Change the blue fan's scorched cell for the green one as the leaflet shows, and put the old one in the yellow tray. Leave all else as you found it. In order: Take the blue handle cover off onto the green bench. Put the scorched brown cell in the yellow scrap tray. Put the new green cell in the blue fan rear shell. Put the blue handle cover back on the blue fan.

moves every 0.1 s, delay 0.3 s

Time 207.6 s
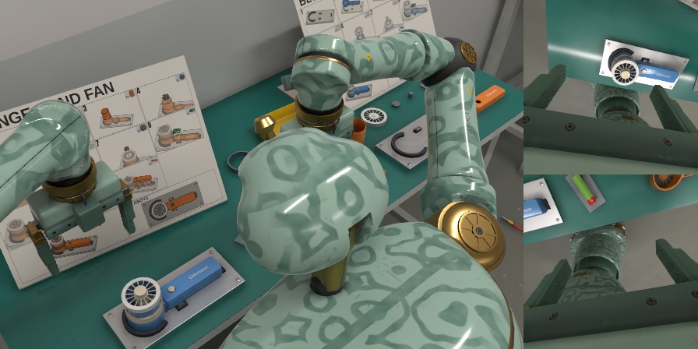C544 R520657411499600500577501564110e577626449 L439660376500600499576500565110e410615312

R496503497500505500460 L503503500503500497460
R489507496500510500460 L507508500507500492460
R481513493500518500460 L511514500511500486460
R474517490500524500475 L515519500515500481460
R469521488500530500500 L519522500519500478460
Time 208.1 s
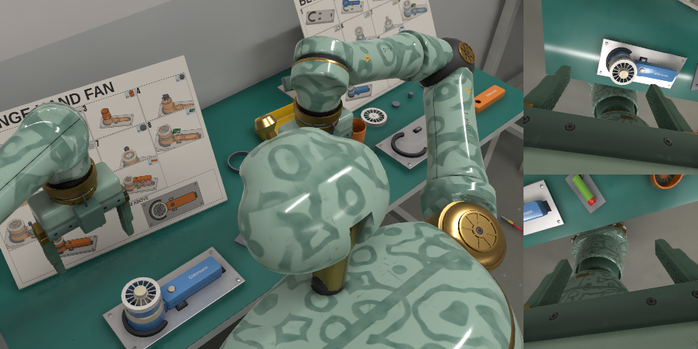C544 R519659411499600500580501561092e576626450 L440661377503600502576496565083e409616311

R465523487500533500500 L520522500521500476466
R464524487500534500500 L519520500521500476500
R464524487501534500500 L516518500518500479500
R464524486501535501500e459522494 L512512500513500484500
R464524486500535501500e461525492 L508507500509500489500
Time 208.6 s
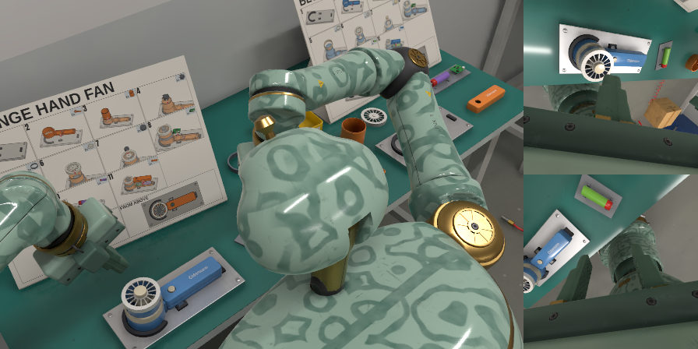C544 R504669405500600500599500515052e559632451 L449672377537587531567451557000e401636297

R464524487500535501500e463524489 L504504500
R465524487500534501500 L502501500502500498500
R468522488500531501500
R472519490500527501500
R479514492501520500500
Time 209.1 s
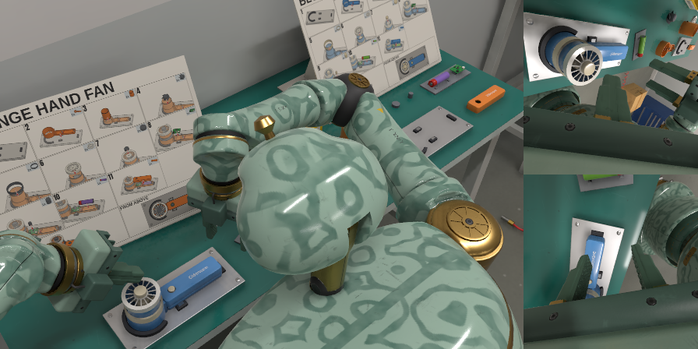C544 R485682398501600500589499454052e538642446 L453677377554571545554430546000e400650285

R486509495501513500500
R493504498500507501500
hold
hold
R501499499
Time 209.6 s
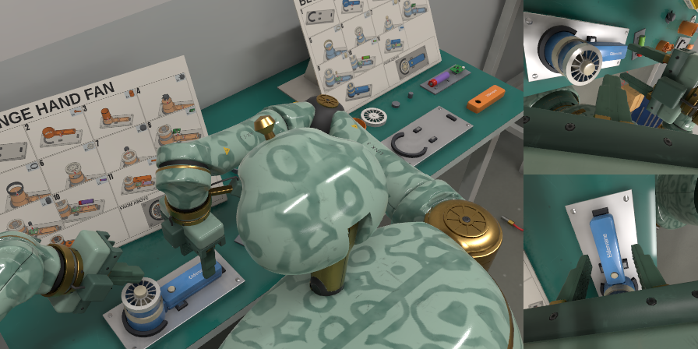C544 R473690394501600500565500424052e526650440 L453677377554571546554429546000e401650285

L500500499
hold
hold
R501499499
hold
hold
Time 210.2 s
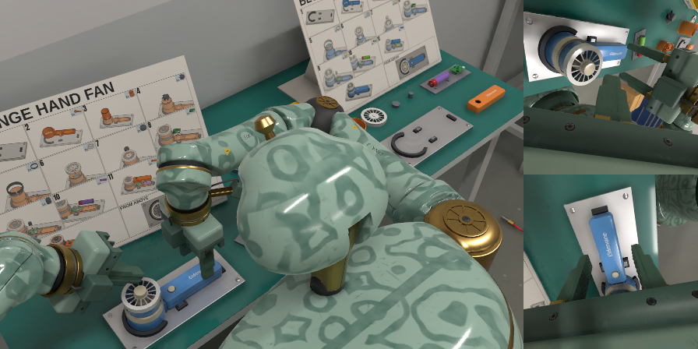C544 R473690394500600500564500424052e526651440 L453677377554571546554429546000e401650285

R501499500
hold
R500503501 L501504500
R499511502500499500500 L502512501
R499517503 L502517501
R499519503 L501516500
R500518502 L501512500
R500515501e501513500 L501510500500499501500
R501510500e501510500 L500507500
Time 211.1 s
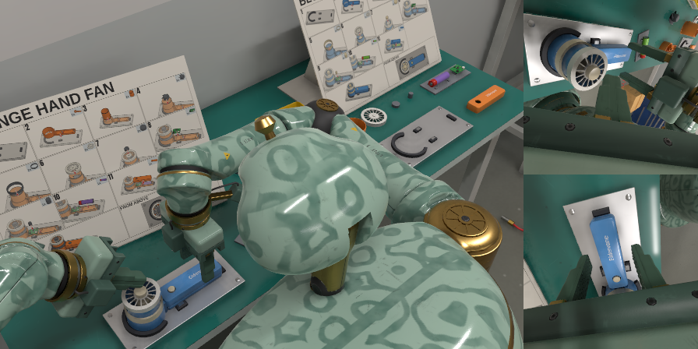C544 R473694394500600500565500424052e526653441 L454681378554571546554429546000e400652285

R501505500e501505500 L500505499500500500500
R500501500e500501500
R499500500501500500500
R500499500501500500460
R500499500500500500460
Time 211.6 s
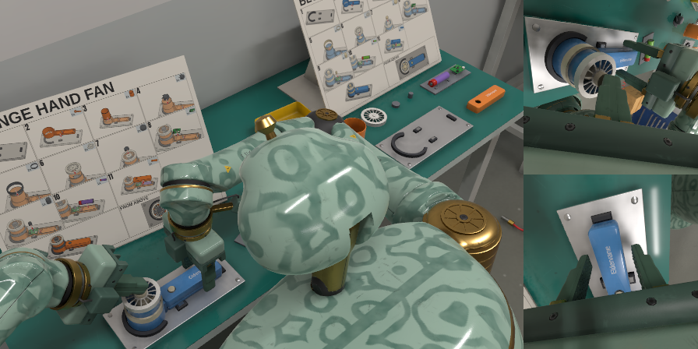C544 R473701395500600500565500424052e527658441 L454685378554570547554429545000e401654284

R500500500500500500460
R499500500500500500490
R499500500500500500490
R499500500500500500490
hold
